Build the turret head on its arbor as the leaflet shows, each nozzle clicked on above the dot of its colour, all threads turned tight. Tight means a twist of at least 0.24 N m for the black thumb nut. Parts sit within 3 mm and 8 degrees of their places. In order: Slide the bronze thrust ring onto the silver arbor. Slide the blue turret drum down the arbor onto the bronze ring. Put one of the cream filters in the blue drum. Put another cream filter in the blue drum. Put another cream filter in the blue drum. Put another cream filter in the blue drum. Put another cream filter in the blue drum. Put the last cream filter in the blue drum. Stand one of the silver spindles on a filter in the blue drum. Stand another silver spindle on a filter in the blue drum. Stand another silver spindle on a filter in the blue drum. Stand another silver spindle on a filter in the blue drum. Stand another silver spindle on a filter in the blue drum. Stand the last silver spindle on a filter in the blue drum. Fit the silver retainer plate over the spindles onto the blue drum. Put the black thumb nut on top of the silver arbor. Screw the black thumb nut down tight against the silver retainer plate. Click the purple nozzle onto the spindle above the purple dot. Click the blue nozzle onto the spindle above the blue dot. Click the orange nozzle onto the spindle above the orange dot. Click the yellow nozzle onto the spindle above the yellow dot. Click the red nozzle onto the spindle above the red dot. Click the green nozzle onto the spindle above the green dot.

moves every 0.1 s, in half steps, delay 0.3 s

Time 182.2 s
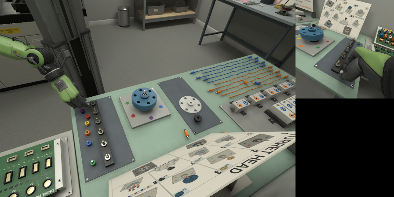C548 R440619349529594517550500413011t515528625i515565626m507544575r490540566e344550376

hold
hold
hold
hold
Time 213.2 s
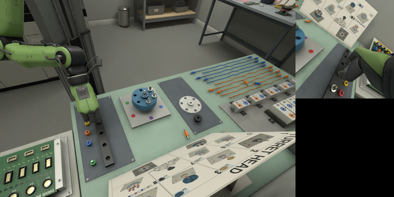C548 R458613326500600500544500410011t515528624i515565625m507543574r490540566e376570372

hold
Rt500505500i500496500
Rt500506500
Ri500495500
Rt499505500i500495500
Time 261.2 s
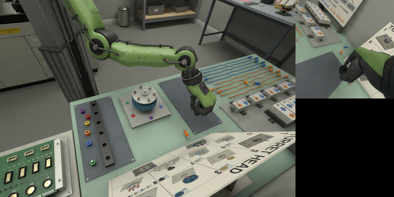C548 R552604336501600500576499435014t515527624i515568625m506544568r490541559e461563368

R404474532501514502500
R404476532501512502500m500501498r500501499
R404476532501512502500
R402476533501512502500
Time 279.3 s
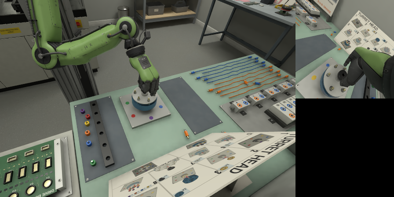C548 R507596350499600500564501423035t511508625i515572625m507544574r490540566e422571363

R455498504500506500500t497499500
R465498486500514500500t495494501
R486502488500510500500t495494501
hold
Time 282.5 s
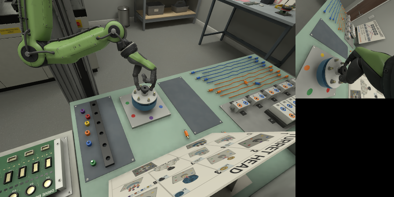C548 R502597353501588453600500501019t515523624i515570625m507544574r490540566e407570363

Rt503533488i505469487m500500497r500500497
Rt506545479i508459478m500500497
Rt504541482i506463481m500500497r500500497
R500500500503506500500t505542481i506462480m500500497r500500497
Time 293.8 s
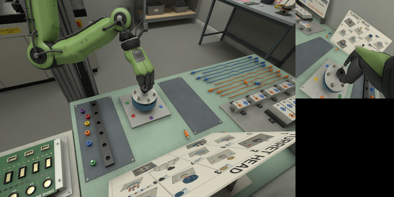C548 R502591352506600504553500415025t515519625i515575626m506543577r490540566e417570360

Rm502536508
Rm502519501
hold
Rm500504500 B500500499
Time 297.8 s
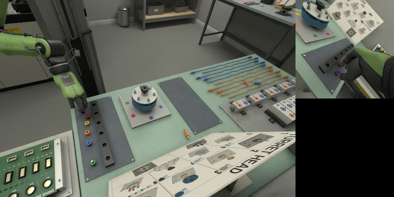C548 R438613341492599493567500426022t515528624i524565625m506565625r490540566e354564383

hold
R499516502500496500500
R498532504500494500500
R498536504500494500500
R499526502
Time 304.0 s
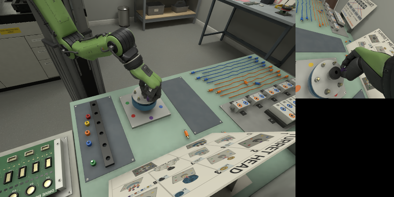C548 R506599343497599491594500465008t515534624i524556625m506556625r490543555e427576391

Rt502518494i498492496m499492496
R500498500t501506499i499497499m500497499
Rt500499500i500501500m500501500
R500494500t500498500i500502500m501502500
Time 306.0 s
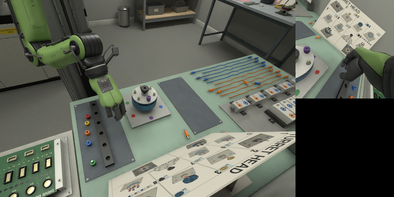C548 R475600321501600501550500414018t515530624i524563625m506563626r490540566e398576372

R442520459501536494500
R444526460501536494500
R447536464501530494500
R451542468500522496500
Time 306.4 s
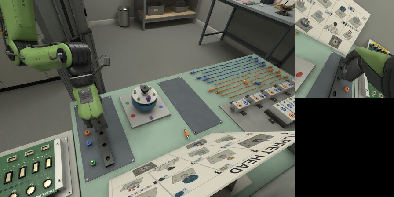C548 R464604313507600502525500403018t515530624i524563625m506563626r490540566e387572367

R468538479
R485528490
R497514496
hold
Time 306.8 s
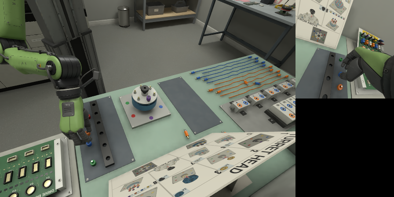C548 R454610306511599501507500400018t515530624i524563625m506563626r490540566e381570365

hold
hold
R502516501500494500500t500498500i500502500m500502500
R505532503500488500500
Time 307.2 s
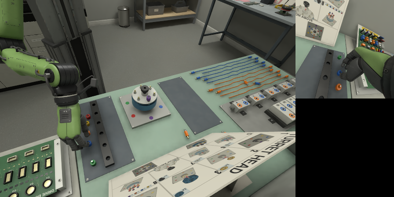C548 R453614305511599501506500400018t515530624i524563625m506563626r490540566e380570365

R505536503500488500500t500499500
R504526502500492500500
R502514501
hold
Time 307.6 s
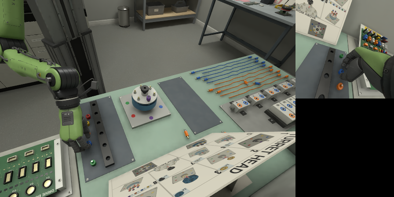C548 R453619305511599501512500401022t515528624i524565625m506565626r490540566e380571367

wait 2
Rt500506500i500495500m500494500
hold
Ri500494500m500494500
Rt500505500i500494500m500494500
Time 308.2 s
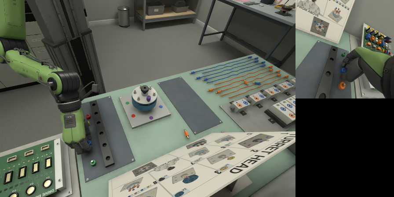C548 R454621305510599501513500401021t515529624i524565625m506565626r490540566e381571367

Rt499500500i500494500m500499499
Rt500502499i499498499m500497498
Rt501511496i498496498m500494497r500500499
Rt502520493i498494497m499491496r500500497
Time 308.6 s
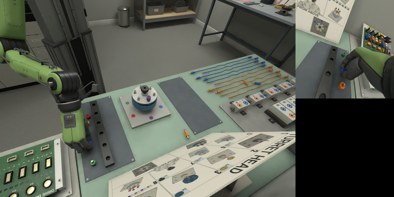C548 R454621305510599501513500401011t515532625i525558626m506559627r490540566e381571367

hold
Rt502517494i499492497r500500497
R501486503500502500500t501516495r500500497
R501458503500508500500
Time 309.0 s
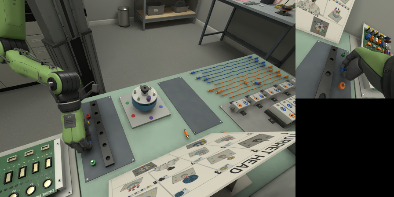C548 R453621305510599501513500401008t515535624i524558625m506558626r490540564e381571367

R502428505500514500500r500500497
R504406513500518500500t501517494m500491496
R506400523500516500500t502519493i497490496m500490495r500501497
R508404533500510500500t502521492i497489496m500489495
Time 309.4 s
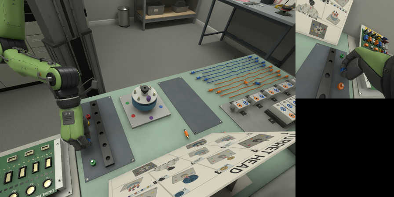C548 R454613306511599501508500400008t515535624i524558625m505558625r490540560e380570365

R507420535t502522492m500488495r500501498
R507444530r500501498
R505470521502498501500
hold
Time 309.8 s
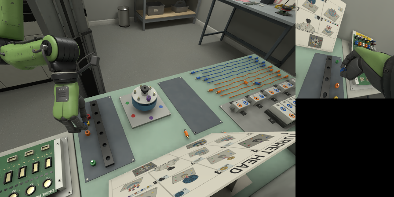C548 R455595311511599499500499400008t515535624i524558625m506558625r490541558e382569363

R503498504
hold
hold
hold
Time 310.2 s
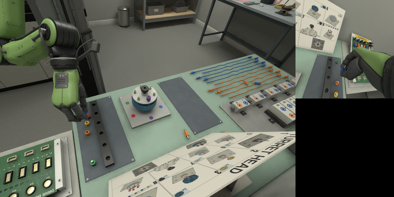C548 R455590315511599500501500400008t515535624i524558625m506558626r490542556e384569362

hold
R501500498
hold
R500500500
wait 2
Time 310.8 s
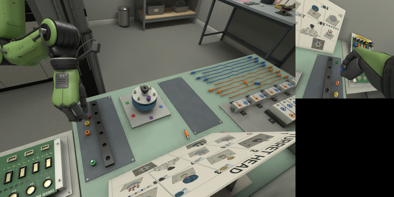C548 R455590314511599500501500400008t515535624i524558625m506558626r490542556e384569362

R500500500 B500500503
B500500514
B500500529
R502500501 B500500545
R503500502500498500500 B500500557
B500500567
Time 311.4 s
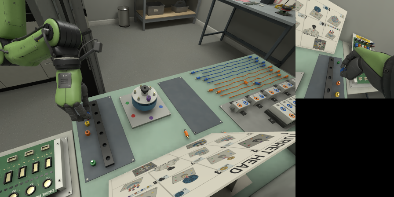C548 R460590316511599501505500400008t515535624i524558625m506558626r490542556e388569361

R502500501 B500500572
B500500575
B500500574
B500500569
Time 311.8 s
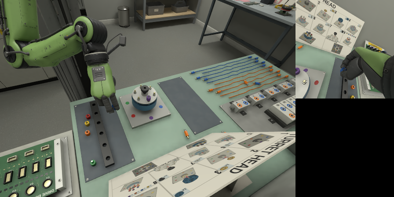C548 R480590326511599502521500402008t515535624i524558625m506558626r490542556e399569359

B500500560
B500500548
B500500534
B500500519
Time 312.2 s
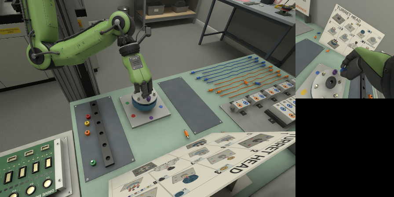C548 R506590345510599505543500409008t515535624i524558625m506558626r490542556e421569359

R499500498
hold
R497500499
hold
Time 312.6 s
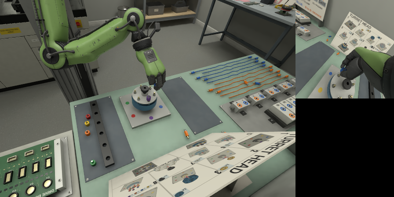C548 R513590352509599505549500413008t515535624i524558625m506558626r490542556e427569360

hold
hold
R500508500500498500500
R498516501500496500500
R498524501500494500500
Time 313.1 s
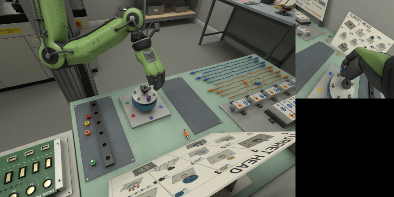C548 R512590351509599505548500412008t515535624i524558625m506558626r490542556e427569360

R498526501500494500500
R498518501
hold
hold
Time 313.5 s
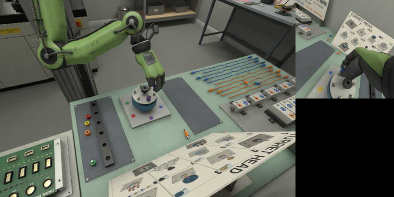C548 R512594351509599505551500414008t515535624i524558625m506558626r490542556e424570360

hold
R500504500
R500510500500498500500
R500512500
R500512500500496500500
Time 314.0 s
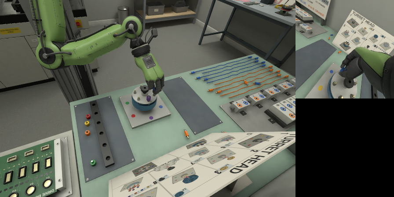C548 R512595351509599505552500414008t515535624i524558625m506558626r490542556e423570361

R500510500
R500508500
hold
R500506500
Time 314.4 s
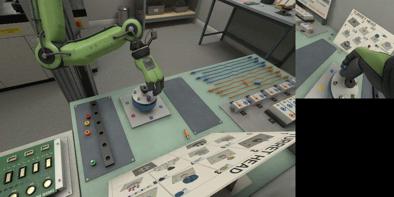C548 R512597351509599506553500415007t515535624i524558625m506558626r490542556e423570361

hold
hold
R500514500501498502500
R500522500501496502500
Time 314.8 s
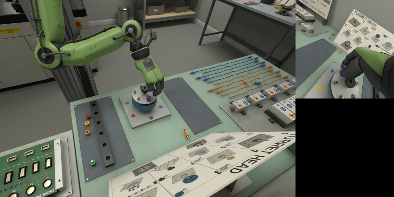C548 R512598351509599506554500416007t515536624i524558625m506558626r490542556e422570361

R499524498501496502500
R499524498
R499518498501498502500
R499516498501500502500
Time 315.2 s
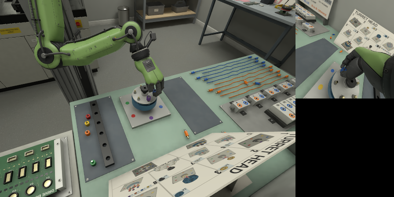C548 R512599352509599506555500417007t515536624i524558625m506558626r490542556e422570361

R499506498501502502500
R499496498501506502500
R499494498
R500496500
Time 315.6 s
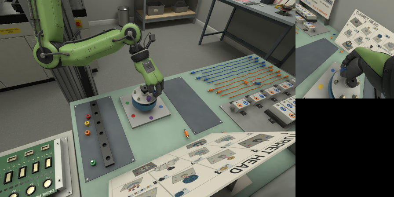C548 R512600352510599505556499417007t515535624i524558625m506558626r490542556e421570361

hold
hold
Rt501511497i499494498m500494498
R501500502t500499500i500499500m500499500
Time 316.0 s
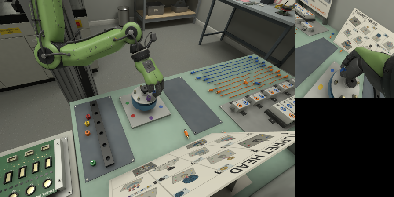C548 R512599351509599506554500416008t515535624i524558625m506558626r490542556e422570361

Rt500499500i500502500m500501500
R500494500t500498500i500503500m500503500
R500478500500506500500t500497500i500504500m500504500
R500462500500510500500t500497499i500504499m500505499r500499502
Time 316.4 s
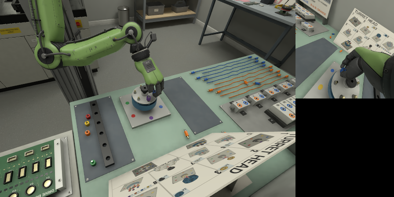C548 R512599351509599506554500416010t515533625i524558626m506559626r490542556e422570361

R500460500500510500500i499503500m500503499r500499505
R498470501t500499500r500499505
R498484501500504500500r500499506
Rr500499505
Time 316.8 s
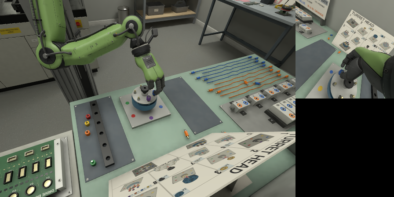C548 R512593351510599505550500413019t515530624i524563625m506564626r490541558e425570360

Rr500499504
hold
Rr500500501
B500500491
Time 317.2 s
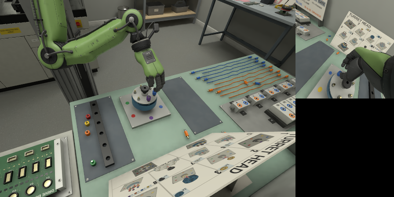C548 R512591351510599505548500412020t515529625i523564626m506564625r490540565e426569360

B500500475
B500500457
R498500497 B500500443
B500500434
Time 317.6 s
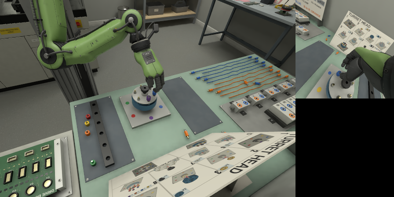C548 R510591350510599505547500412020t515529625i523564626m506564625r490540566e425569360

B500500431
R499500501 B500500434
B500500441
B500500454
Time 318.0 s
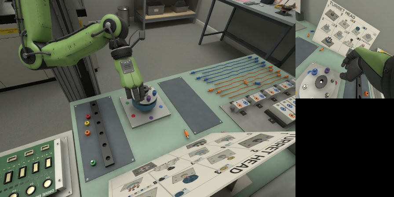C548 R490591332510599503529500404020t515529625i523564626m506564625r490540566e407569358

B500500470
R503500500 B500500487
R504500501
hold
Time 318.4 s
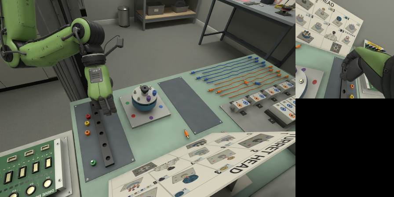C548 R474591323511599502516500401020t515529625i523564626m506564625r490540566e396569359

hold
hold
R498498499
R494490498500506500500t500499500i500501500m500501500
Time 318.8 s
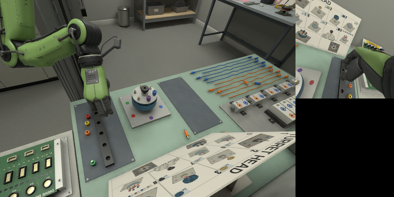C548 R473591322511599502515500401020t515529625i523564626m506564625r490540566e395569360

R483484496500512500500
R467500492500512507500
R451526486500508514500
R439548482500498522500
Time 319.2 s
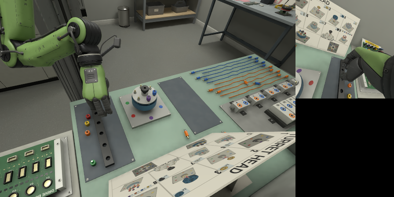C548 R472590322511599501512500401020t515529625i523564626m506565625r490540566e395569359

R438560481497488525500
R444562483497478525500
R451560486497470522500
R462560491497468515500
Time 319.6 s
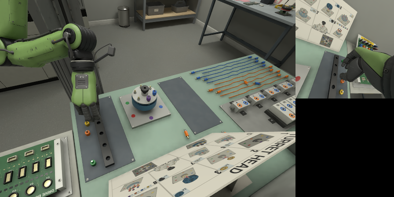C548 R459598318497600500511500401021t515529625i523565626m506565625r490540566e386566357

R473558493497470508500
R485544497498478503500
R493526500499486502500
R499512502500494500500
